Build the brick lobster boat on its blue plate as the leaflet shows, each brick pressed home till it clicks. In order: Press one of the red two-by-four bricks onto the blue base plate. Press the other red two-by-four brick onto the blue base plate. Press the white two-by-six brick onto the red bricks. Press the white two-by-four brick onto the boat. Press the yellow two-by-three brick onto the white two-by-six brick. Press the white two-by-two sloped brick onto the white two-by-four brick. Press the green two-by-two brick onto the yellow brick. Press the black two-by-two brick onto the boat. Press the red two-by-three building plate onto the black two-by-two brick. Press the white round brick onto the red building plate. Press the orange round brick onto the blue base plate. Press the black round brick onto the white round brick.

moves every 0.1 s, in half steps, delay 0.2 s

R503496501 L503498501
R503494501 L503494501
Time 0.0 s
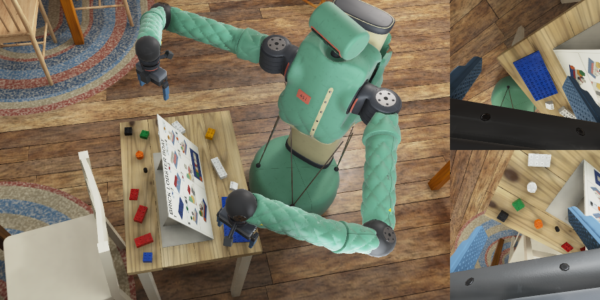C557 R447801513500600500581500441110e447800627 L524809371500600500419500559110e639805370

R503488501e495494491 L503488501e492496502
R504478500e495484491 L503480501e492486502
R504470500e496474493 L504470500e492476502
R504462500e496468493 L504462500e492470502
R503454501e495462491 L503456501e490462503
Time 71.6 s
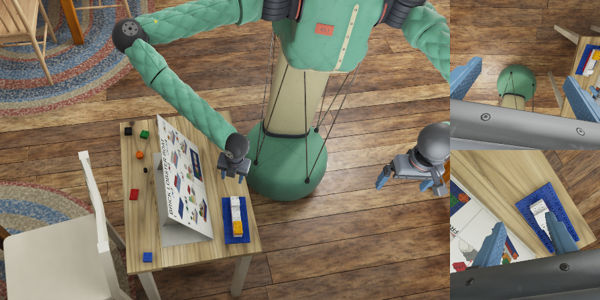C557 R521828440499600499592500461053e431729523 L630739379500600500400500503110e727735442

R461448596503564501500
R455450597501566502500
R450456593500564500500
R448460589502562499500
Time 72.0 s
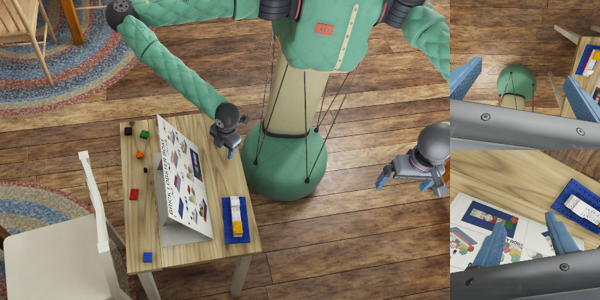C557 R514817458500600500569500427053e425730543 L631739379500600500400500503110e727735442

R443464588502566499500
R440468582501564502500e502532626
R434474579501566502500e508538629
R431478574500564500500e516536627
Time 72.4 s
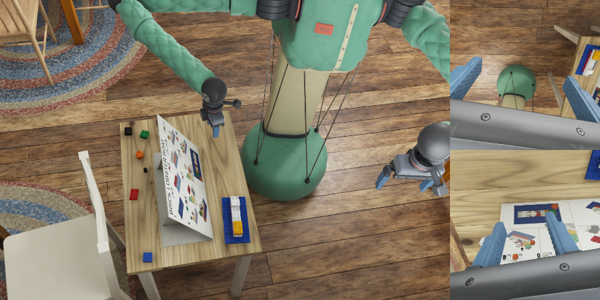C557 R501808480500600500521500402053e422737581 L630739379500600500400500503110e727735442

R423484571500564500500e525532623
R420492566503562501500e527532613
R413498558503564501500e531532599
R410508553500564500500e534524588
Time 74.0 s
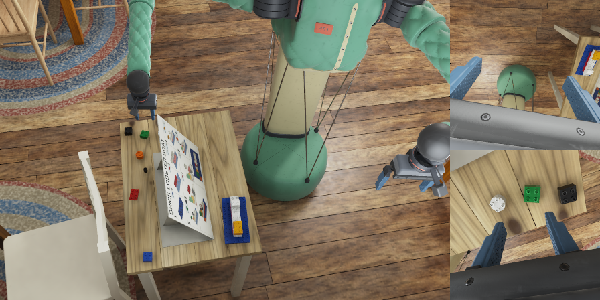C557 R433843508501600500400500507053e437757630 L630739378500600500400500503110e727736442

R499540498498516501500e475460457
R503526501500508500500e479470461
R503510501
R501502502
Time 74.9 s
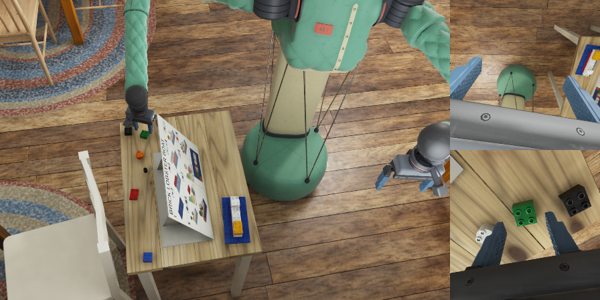C557 R431857507501600500403501525053e433751623 L631739379500600500400500503110e727736442

hold
R503496501
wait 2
R501510502e487482471
R501524502e479466452
R503530501e476458447
R503530501501500502460e478464446
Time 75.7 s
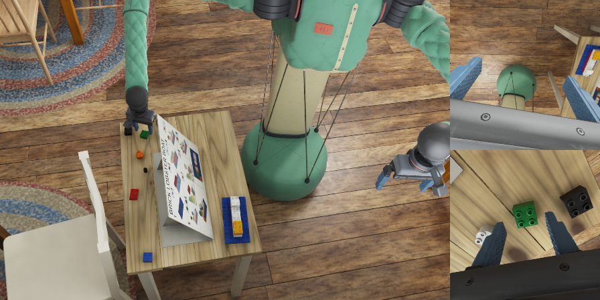C557 R431859507501600500403501525053e432749622 L631739379500600500400500503110e727736442

R503520501501500502460e482472455
R501506502498500501460e489482467
R502500504498500501490e492488477
R502500504500500500490
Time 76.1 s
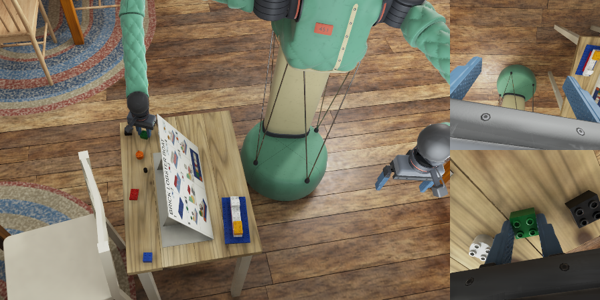C557 R431864506500600500403500525030e428741614 L630739378500600500400500503110e727735442

R502500504500500500490
hold
hold
hold
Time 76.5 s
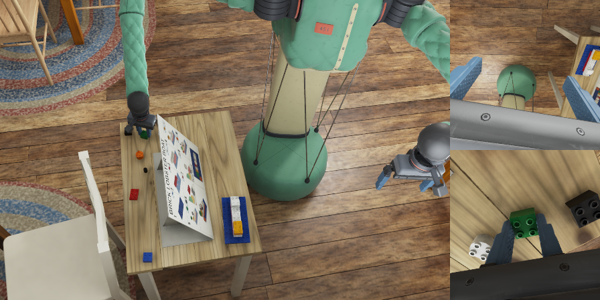C557 R431864506500600500403500525030e428741613 L630739379500600500400500503110e727736442

R501484502e495488487
R502466504e496476493
R510436506e504484516
R520410507e511494533
R537390510e516498546
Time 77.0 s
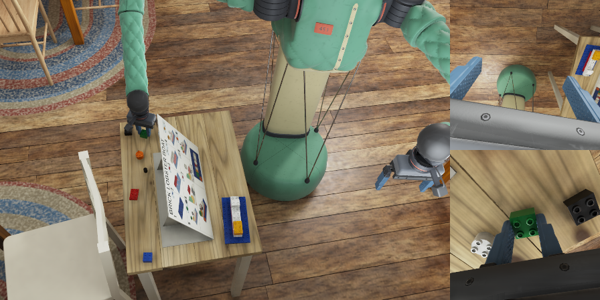C557 R431860507500600500403500525030e429737616 L630739378500600500400500503110e727736442

R551386511e515496540
R567384507e512496530
R579394503e506498515
R590406490e495498491
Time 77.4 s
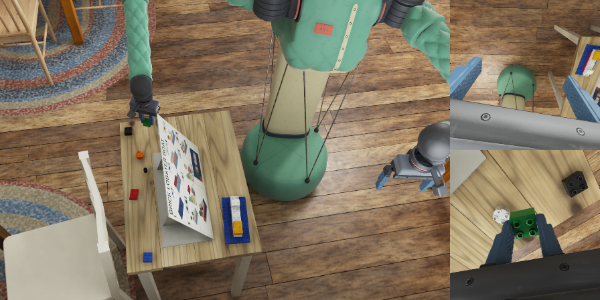C557 R438841508499600499403500525030e432737626 L631739379500600500400500503110e727736442

R599412476e485504465
R602424457e472502431
R598442442501498497500e465504401
R592456421501494497500e458498371
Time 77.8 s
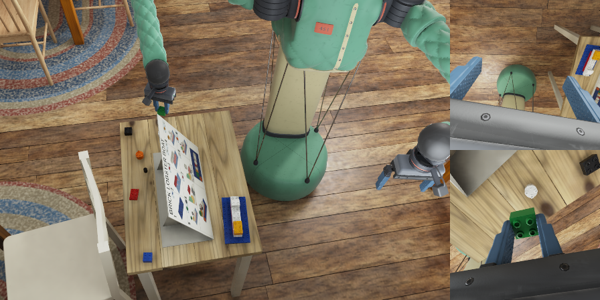C557 R456820506499600500403499525030e433736627 L631739379500600500400500503110e727736442

R586468406500494500500e457496348
R577480395500492500500e464496336
R566492391500492500500
R559500386500492500500
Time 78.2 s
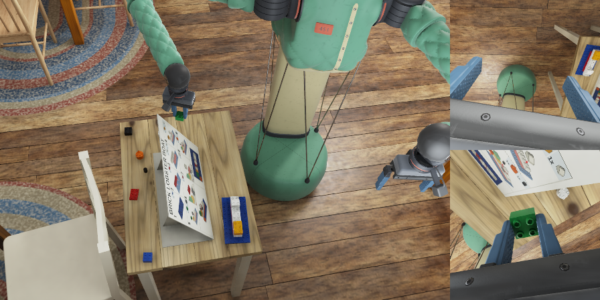C557 R477811487500600500402500522030e424736596 L630739378500600500400500503110e727736442

R556508386498490501500
R555512386497490499500
R552516386497490499500
R554522385498490501500e522494343
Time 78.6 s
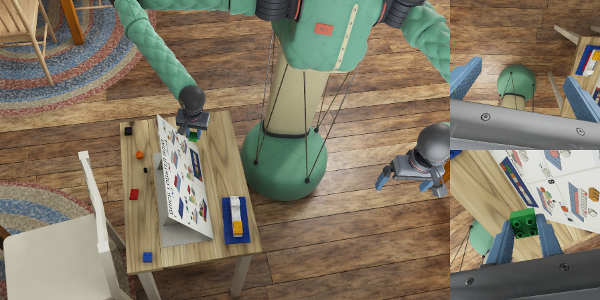C557 R487811465500600501401499516030e422735570 L630739378500600500400500503110e727736442

R555528386498490501500e532494344
R557532387497490499500e540498351
R559536391499490498500
R559538395498490501500
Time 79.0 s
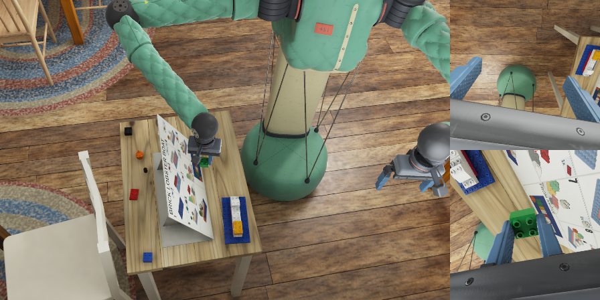C557 R500818437500600501400500508030e428733532 L631739378500600500400500503110e727736442

R565542397498490501500
R567544405498490501500
R569548408498490501500e571524380
R566548419497492499500e570524394
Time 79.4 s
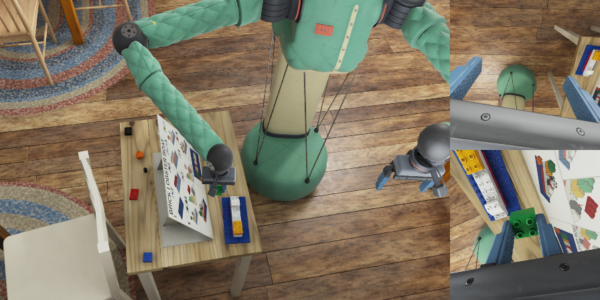C557 R513827414500600501400500500030e439737506 L631739378500600500400500503110e727735442

R560546429497494499500e568524407
R547542448497496499500e557532428
R535536463498496501500e550530441
R518530483e533526464
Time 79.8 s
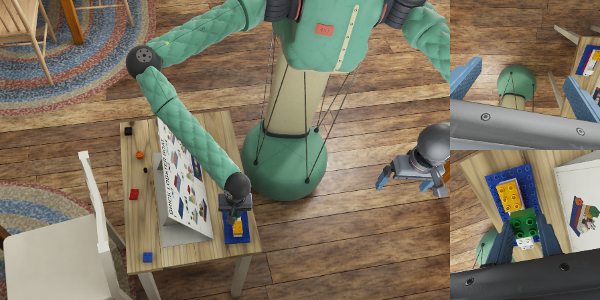C557 R525837398500600501400500495030e449739492 L631739378500600500400500503110e727735442

R506522494e522520477
R499512503e515516485
R499506503e513510486
R501502502
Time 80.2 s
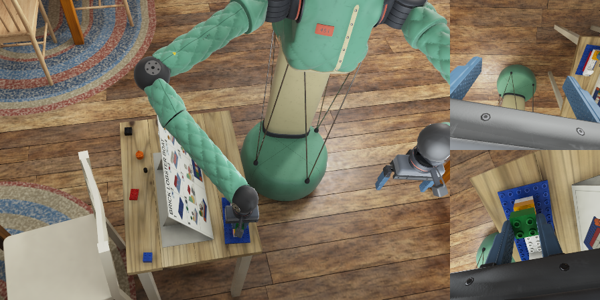C557 R530844393500600500400500494030e454743485 L630739379500600500400500503110e727735442

R501502502
R503500501
hold
hold
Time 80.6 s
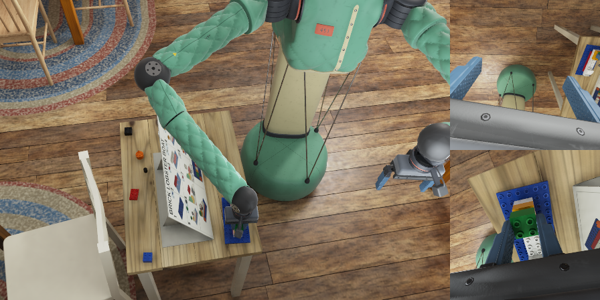C557 R529846393500600500400500494030e454743485 L631739379500600500400500503110e727735442

hold
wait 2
R500496504
hold
hold
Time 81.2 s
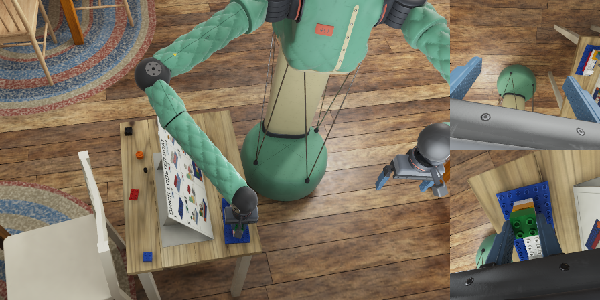C557 R529846393500600500400500494030e454744485 L631739379500600500400500503110e727735442

hold
R504502503
R504506503
R502506504
R502504504
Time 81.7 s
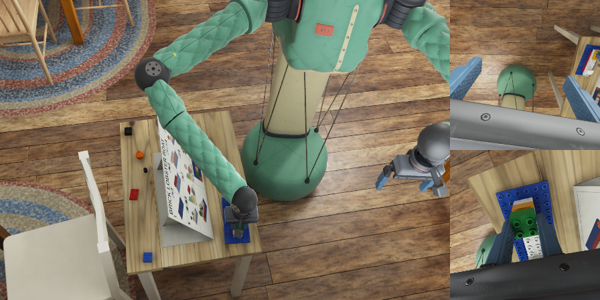C557 R530847393500600500400500494030e455744485 L631739379500600500400500503110e727735442

R502504504
R501506502
R501510502
R501514502
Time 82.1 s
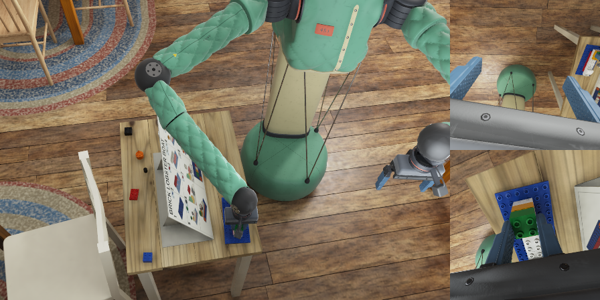C557 R529848393500600500400500493030e455744485 L631739379500600500400500503110e727735442

hold
hold
R502504504
R502498504500500500513
hold
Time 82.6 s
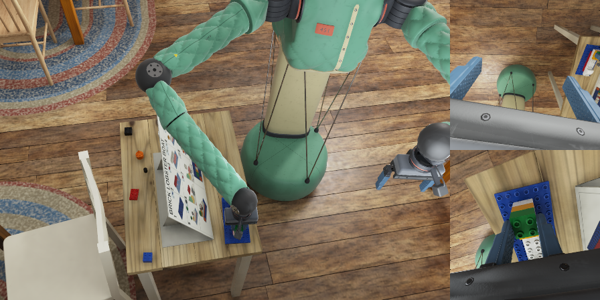C557 R529848393500600500400500493030e455745484 L631739379500600500400500503110e727735442

hold
hold
R504490503
R503480501
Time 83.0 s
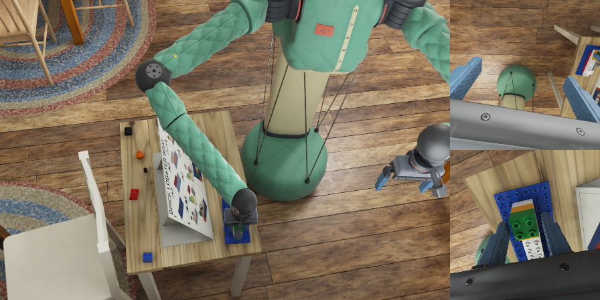C557 R529849393500600501400500493043e455745485 L630739378500600500400500503110e727735442

R499466503
R490450515
R476444531500500500510
R456448562
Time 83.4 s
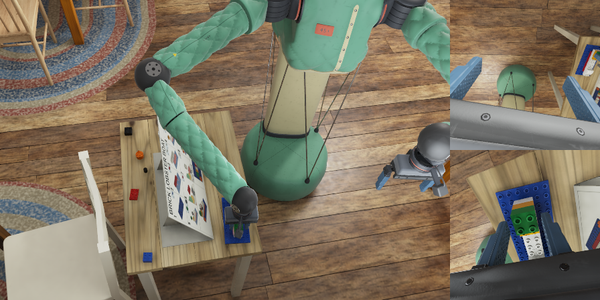C557 R529845393500600500400500493043e454744485 L631739379500600500400500503110e727735442

R441460593e443480576
R439474615e441488589
R447482622e444492594
R456492626502498499500e451500595
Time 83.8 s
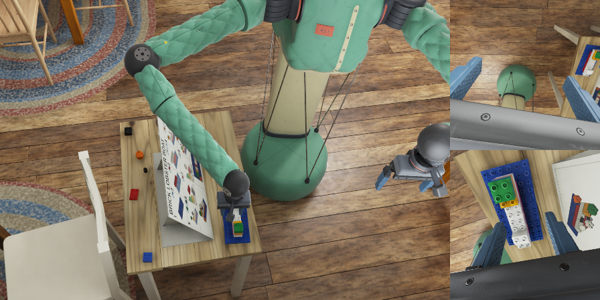C557 R520836406500600500400500494053e444739499 L630739378500600500400500503110e727735442

R461496630e454502600
R467498629e463500595
R469502632e465506603
R474502632e471504602
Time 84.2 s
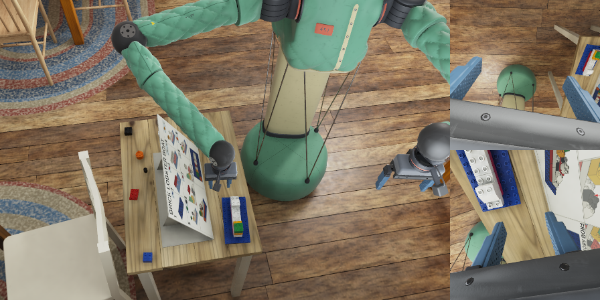C557 R511833431501600500400500492053e431737522 L631738379500600500400500503110e727735442

R475504634
R475506631
R473506631
R468508631501498502500
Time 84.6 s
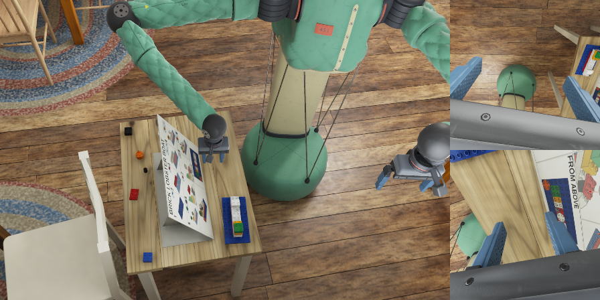C557 R504835463500600500400500493053e423737555 L630739379500600500400500503110e727735442

R466510627
R460512628
R453512623e514486640 Le486502496
R437514620e523482649
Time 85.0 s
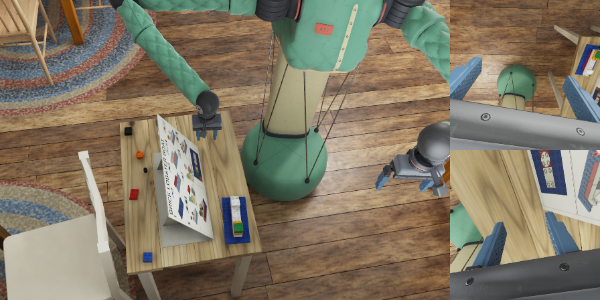C557 R497837487500600500400500492053e422736578 L630739379500600500400500503110e727736442

R426516608e531480642
R413520592e534474622
R398522576e534472602
R381522553e528474573
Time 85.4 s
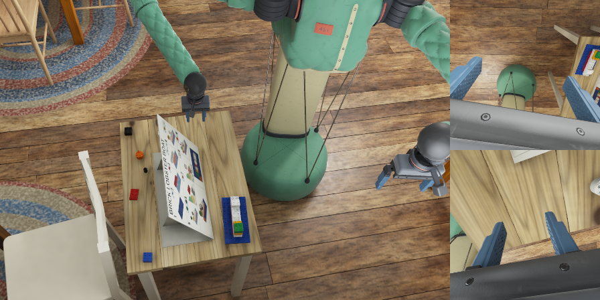C557 R482841514500600500400500492053e429730618 L631739379500600500400500503110e727735442

R377520530500498500500e518486538
R373520509e507498512
R372520494e496504493
R375520479e486508469
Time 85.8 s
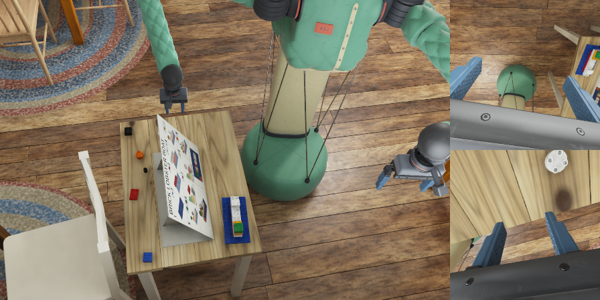C557 R460845524500600500400500491053e434726630 L631739379500600500400500503110e727736442

R375520467e478512451
R388518461e475518441
R403516459e476518443
R423514462e478518442
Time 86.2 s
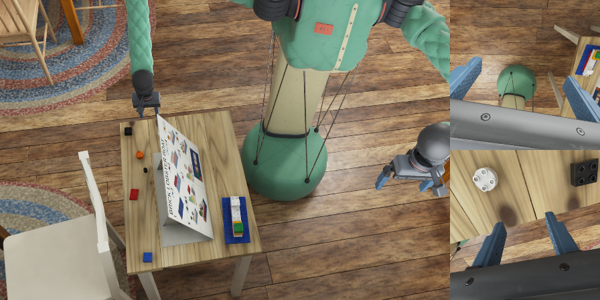C557 R433851520501600500400501491053e433727627 L630739379500600500400500503110e727736442

R442514468
R466512480
R485510490
R496506497
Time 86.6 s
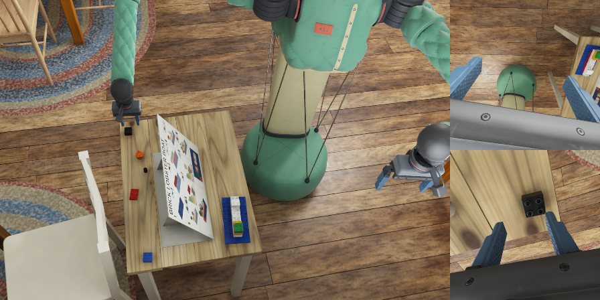C557 R414855511501600500400501491053e429730616 L630739378500600500400500503110e727736442

hold
hold
hold
hold
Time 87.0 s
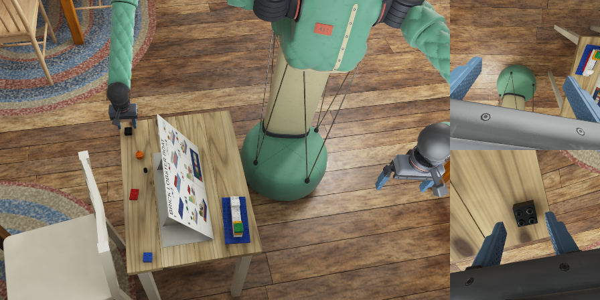C557 R413857511500600500400500491053e428730615 L631739379500600500400500503110e727736442

R501510502
R501524502
R501532502
R501528502500500500460
R502518504500500500460
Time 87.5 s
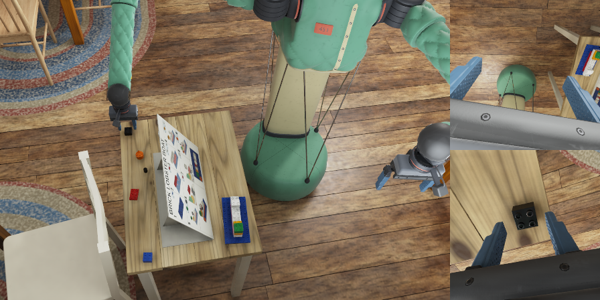C557 R413860510500600500400500491053e428731613 L631739379500600500400500503110e727736442

R502506504500500500460
R502500504500500500469
hold
hold
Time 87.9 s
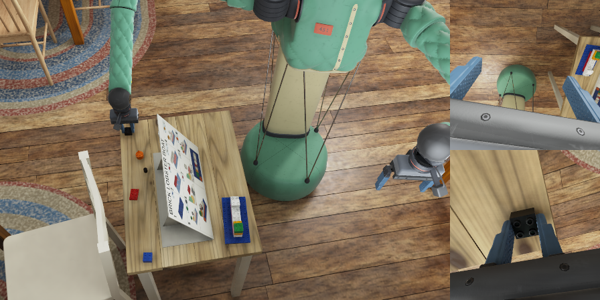C557 R413864510500600500400500491030e427731610 L631739379500600500400500503110e727736442

hold
hold
hold
R502486504e498510496
R508468507
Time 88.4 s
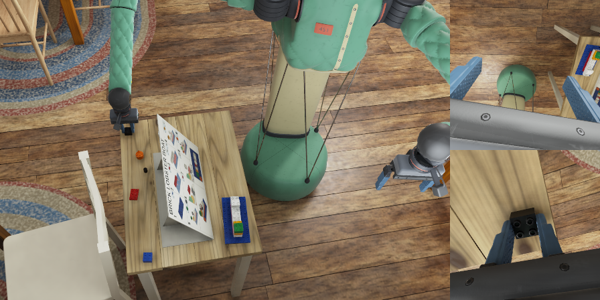C557 R413864510500600500400500491030e427731610 L631739379500600500400500503110e727736442

R534450520
R562442539
R592444548e520486555
R612450551e521486552
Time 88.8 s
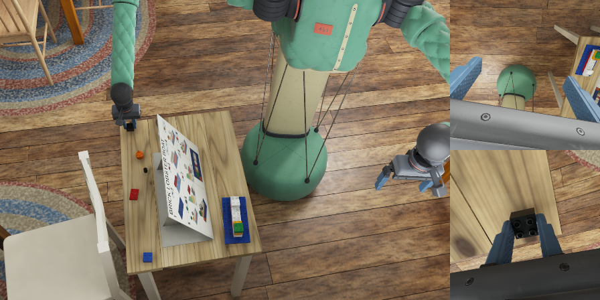C557 R417858513500600500400500491030e429730615 L630739378500600500400500503110e727736442

R626456544e518490542
R630462534e512492527
R631468520e503498505
R634470505e491500484
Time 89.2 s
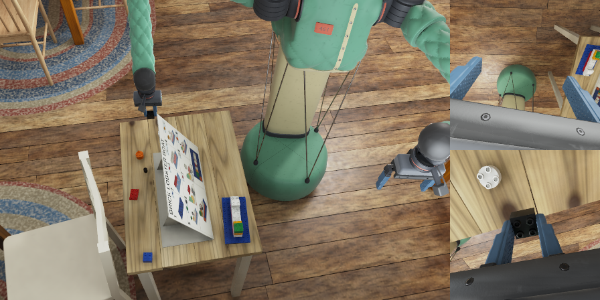C557 R441848522500600500400500491030e434726629 L631739379500600500400500503110e727736442

R635472484e478512455
R631474468e468524428
R621478446e456526394
R610484427e452532360
